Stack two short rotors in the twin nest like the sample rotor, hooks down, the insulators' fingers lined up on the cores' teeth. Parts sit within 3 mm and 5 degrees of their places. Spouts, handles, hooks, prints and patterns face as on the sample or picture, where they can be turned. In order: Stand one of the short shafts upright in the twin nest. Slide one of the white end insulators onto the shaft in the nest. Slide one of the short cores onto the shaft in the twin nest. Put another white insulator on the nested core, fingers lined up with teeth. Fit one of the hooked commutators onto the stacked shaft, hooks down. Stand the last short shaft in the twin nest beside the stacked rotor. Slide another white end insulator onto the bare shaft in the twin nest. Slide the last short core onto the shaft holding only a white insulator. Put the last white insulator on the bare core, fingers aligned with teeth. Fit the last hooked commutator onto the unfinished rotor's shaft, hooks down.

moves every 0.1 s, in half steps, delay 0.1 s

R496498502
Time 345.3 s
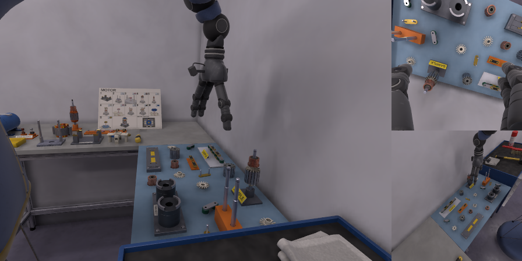C516 R514537417500600500454500589152t500408677i515590678m485590678e509429309

B498505500
B494517500
B488532500
B484543500
B483547501
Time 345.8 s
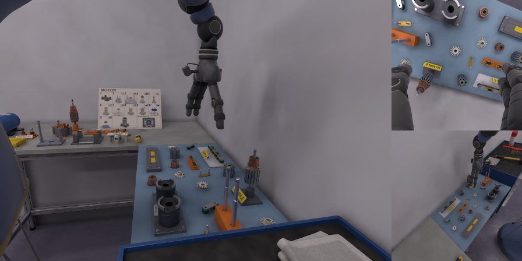C516 R505537426499600500454500589152t500408677i515590678m485590678e500429318

B484544501
B487535500
B493520500
hold
hold
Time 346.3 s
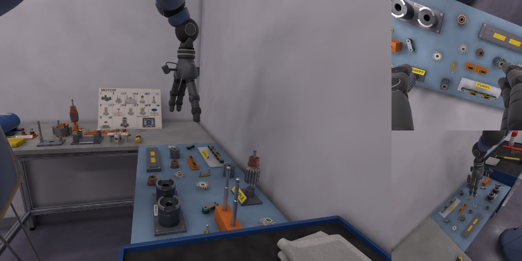C516 R493537437500600500454500589152t500408677i515590678m485590678e489429328

R500498496
hold
hold
hold
hold
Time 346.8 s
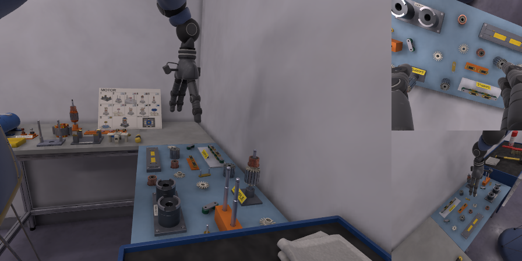C516 R493537437500600500453500589152t500408677i515590678m485590678e488429328

hold
hold
hold
hold
hold
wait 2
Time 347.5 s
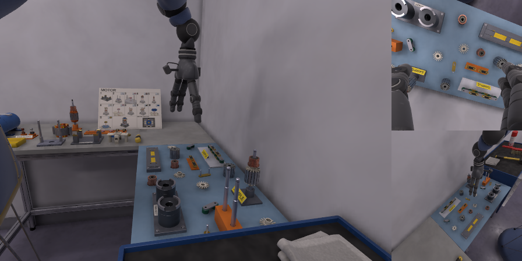C516 R493537436500600500454500589152t500408677i515590678m485590678e489429328

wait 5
R506504486500498500500t500505500i500495500m500495500
R515510468500496500500t500512500i500488500m500488500
R530518443500494500500t500511500i500489500m500489500
R539524425500490500500t500510499i500490499m500490499e514516433
R543528416500490500500t500507499i500489499m500489499e512518425
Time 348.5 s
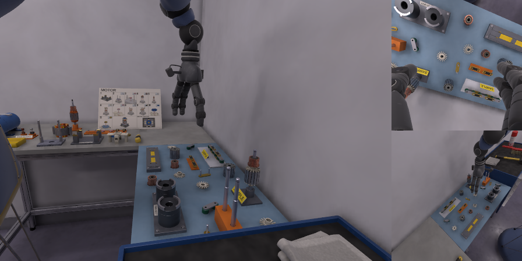C516 R498540428499600500450500587136t500420677i515578679m485578679e491431318

R543526416499490498500t500506500i500489500m500489500e512520425
R545526415499490498500t500506500i500488500m500488500e512522425
R547526414499490498500t500507500i500487500m500487500e509524424
R545524415499490498500t500508500i500488500m500488500e506524426
R544524413499488498500t500508500i500488500m500488500e504526427
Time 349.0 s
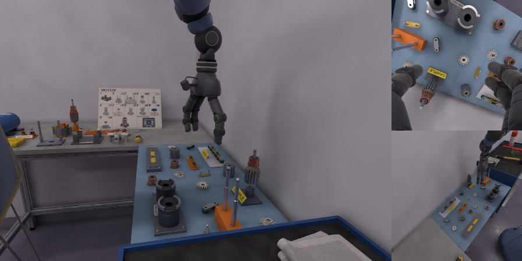C516 R511548404500600500442500582107t500431677i515560678m485560678e493437297

R544522413497488499500t500508500i500488500m500488500e500524428
R545520415497490499500t500509500i500488495m500488495e499524431
R541516424499492498500t500509500i500488490m500488490e497522439
R533512437500492500500t500510500i500487483m500487483e497518448
R523506455t500510500i500489487m500489487
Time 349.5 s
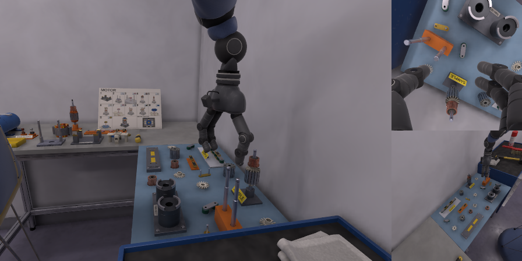C516 R523554382500600500434500576075t500443677i515541671m485541671e492442279

R514502471t500511493i500490492m500490492
R505500487t500512488i500490498m500490498
R501498497t500512484i500489499m500489499
R498496501t500512488i500495500m500495500
Rt500509493i500495500m500495500
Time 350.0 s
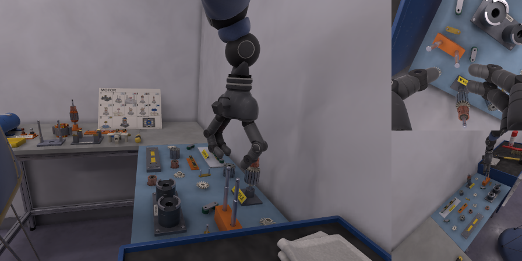C516 R526555377499600500433499575039t500463663i515524660m485524660e492443276

Rt500507498i500498500m500498500
Rt500506500
R496496502t500505500
R495494503i500499499m500499499
Rt500508497i500494498m500494498
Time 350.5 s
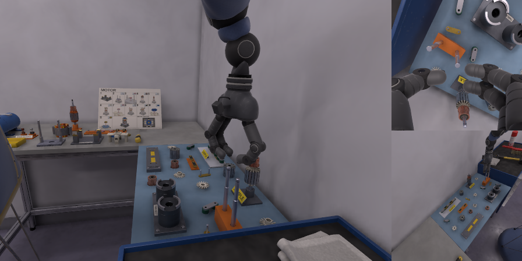C516 R526555377500600500434500575026t500473659i515522660m485522660e492443276

Rt500501500i500499500m500499500
Rt500507497i500494498m500494498
Rt500500501i500503501m500503501
R496502502t500499501i500501501m500501501
R496510502t500502500i500498500m500498500
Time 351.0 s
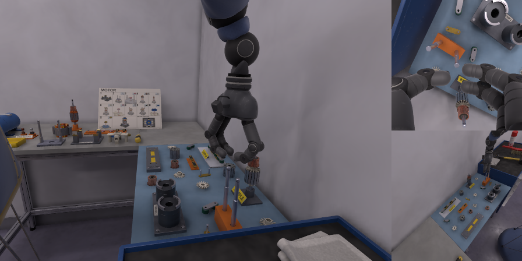C516 R526555377500600500434500575017t500479657i515518659m485518659e492443276

R497522499t500502501i500499501m500499501
R497538499t500506498i500496498m500496498
R497546499t500501501i500501501m500501501
R498544501e513520505
R496534502
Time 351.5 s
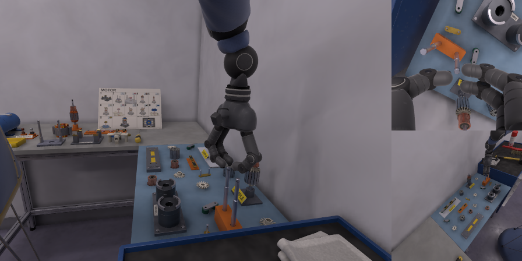C516 R526564377499600500434500575013t500482657i515517659m485517659e495448277

R496522502
R496512500
hold
hold
hold
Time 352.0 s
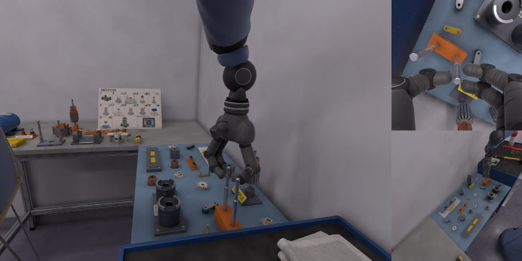C516 R526569377500600500434500575015t500481658i515518660m485518660e496449277

Rt500505500i500495500m500495500
hold
Ri500495500m500495500
Rt500503500i500495500m500495500
Rt500503500i500495500m500495500
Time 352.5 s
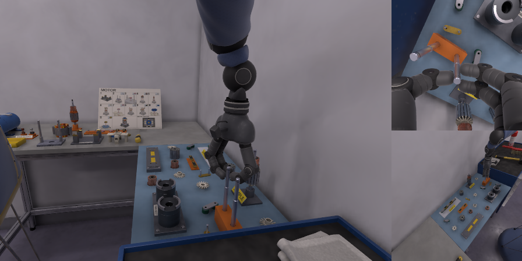C516 R526569377500600500433500575004t500486658i515513660m485512660e496449277

Rt500499500i500499500m500495500
Rt500500499i500499499m500500499
Rt500502498i500497498m500500499
Rt500504497i500496497m500499498
Rt500504498
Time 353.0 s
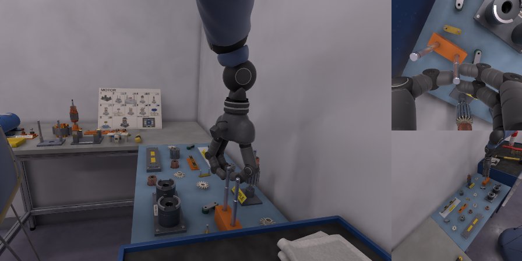C516 R526569377500600500434500575002t500486658i515512660m485509659e496449277

Rt500504498i500495498m500497499
hold
hold
R498484501t500504498
R498468501
R496446502
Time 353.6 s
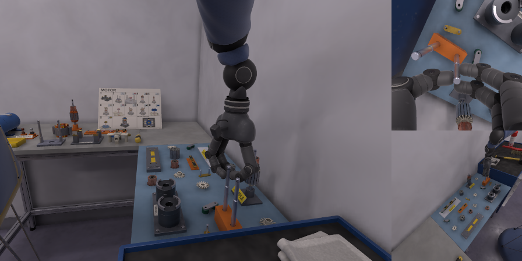C516 R526566377500600500434500575000t500487658i515512661m485506658e495448276

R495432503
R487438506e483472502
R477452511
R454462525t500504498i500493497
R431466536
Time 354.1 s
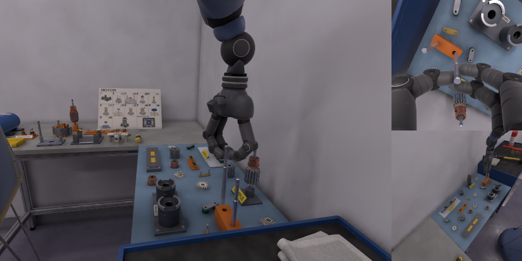C516 R521553379500600500433500575000t500487658i515512661m485506658e491442277

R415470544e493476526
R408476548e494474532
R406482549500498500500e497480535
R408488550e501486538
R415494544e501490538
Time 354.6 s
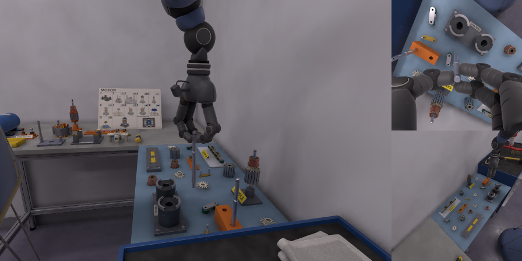C516 R498548391501600500433501574000t500489657i515508660m485506658e489435286

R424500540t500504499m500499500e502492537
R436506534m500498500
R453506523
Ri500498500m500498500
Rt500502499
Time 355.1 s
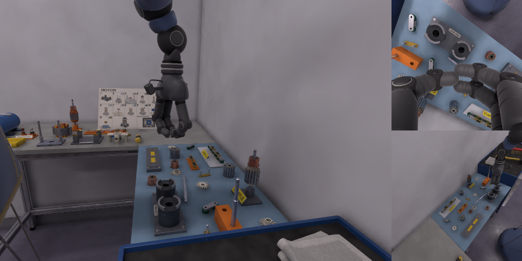C516 R485549398501600500433501574000t500492657i515506658m485505659e489433293

R497498499500500500500m500498499
Rt500501500m500499500
R496502506500496500500t500500501i500501500m500501500
R500516518500488500500t500494501i500506501m500506501
R505534529500478500500t500487502i500514501m500514501
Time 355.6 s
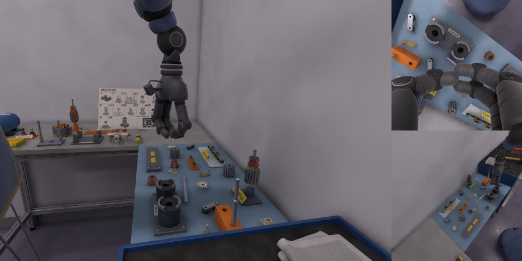C516 R485550400501600500430500572000t500490658i515507659m485507659e490433295

R508546539500470500500t500485501i500517501m500517501
R510554542500466500500e523522551
R509556545500464500500
R509556545502464499500
R509554545502464499500t500499500
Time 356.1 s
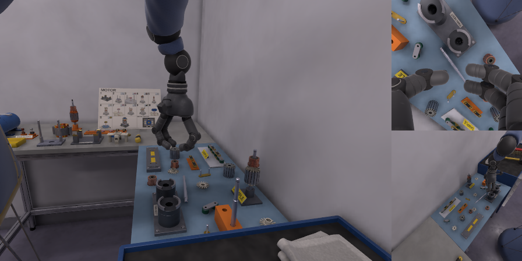C516 R488565411500600499412500547026t500476659i515523660m485523660e496439310

R508556543502464499500e519526553
R509556545502464499500
R509556545502464499500
R510556544502464499500
R508554543502464499500
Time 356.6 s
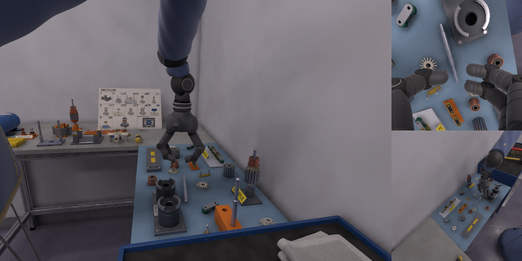C516 R491581422499600500401500515026t500475659i515524660m485524660e501446325

R508552543501464497500e510528556
R508548539499470498500e508524552
R506534530502480499500e507522537
R503522519502490499500
R499508507
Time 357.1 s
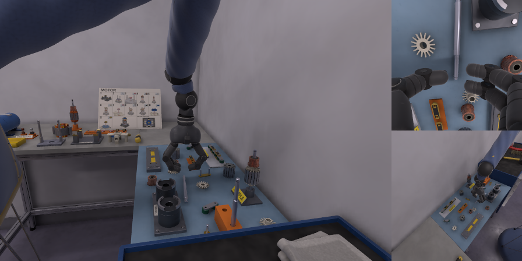C516 R494592431500600500400500492026t500475659i515524660m485524660e503451337

hold
R496496502
hold
R496502502
R497516499
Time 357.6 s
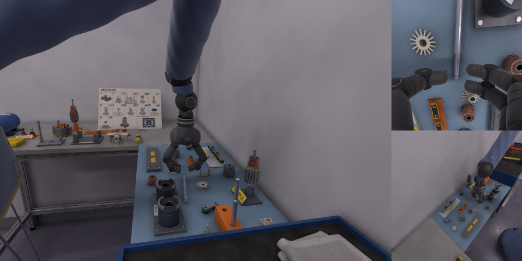C516 R494593432500600500400500492026t500475659i515524660m485524660e503452337

R496528497500498500500
R496538500
R496538500
R496532500
R497522499
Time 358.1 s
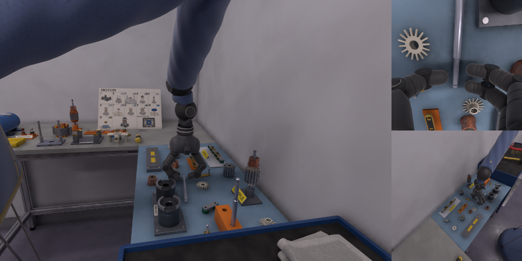C516 R493602431500600500400500491026t500475659i515524660m485524660e506458339

hold
R498500501
hold
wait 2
R497500499
hold
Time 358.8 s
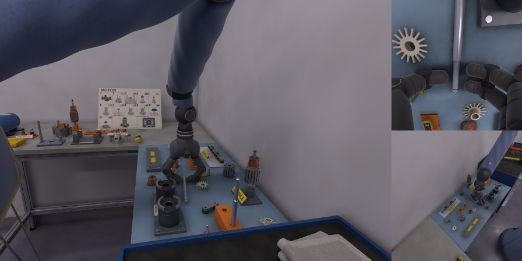C516 R493604431500600500400500491026t500475659i515524660m485524660e506459339

R498500501
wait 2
Rt500503500i500497500m500497500
Rt500506500i500495500m500495500
Rm500495500
Ri500495500m500495500
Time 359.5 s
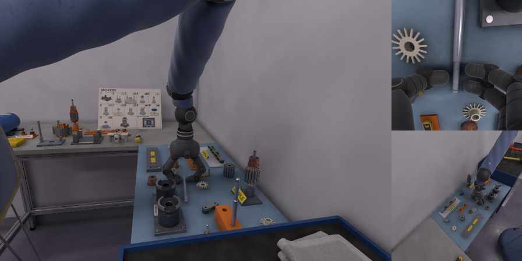C516 R493604431500600500400500491019t500479659i515520660m485520660e506460340

R496500500t500503500i500495500m500495500
Ri500495500m500495500
Rt500503500i500495500m500495500
Rt500503500i500495500m500495500
Rt500504500i500495500m500495500
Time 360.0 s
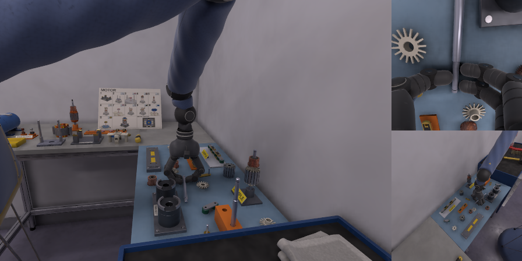C516 R493604431500600500400500491008t500483659i515513660m485513660e506460340

R498500501t500499500i500495500m500500501
R498500501t500502499i500499499m500499499
Rt500505496i500497497m500496497
Rt500510494i500495496m500493496
R498498501
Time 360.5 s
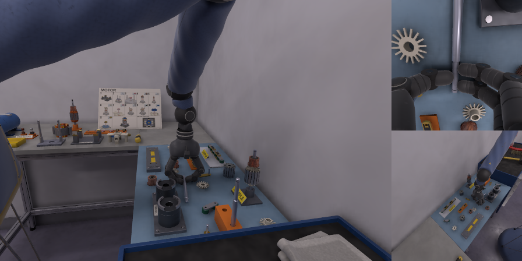C516 R493604431500600500400500491004t500484658i515511659m485511659e506460340

Rt500507497i500495498m500494498
Rt500503499i500497499m500496499
Rt500502499i500498499m500497499
R498500501t500501500i500498500m500498499
hold
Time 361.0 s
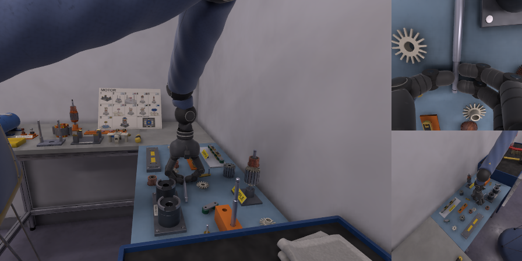C516 R493604431500600500400500491004t500485658i515511659m485511660e506460340

hold
R497492499
R496484500
R496478502t500503499i500497499
R498474501t500503499m500498500
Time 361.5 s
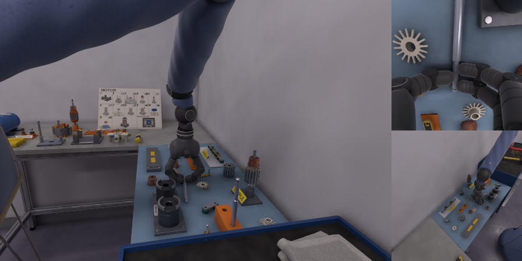C516 R493603431500600500400500491003t500485658i515510660m485510659e506458339

R498468501t500504498m500497499
R496466502i500497498
R496478502t500505498i500496498m500496499
Rt500505497m500495498
Rt500506497i500497499m500494497
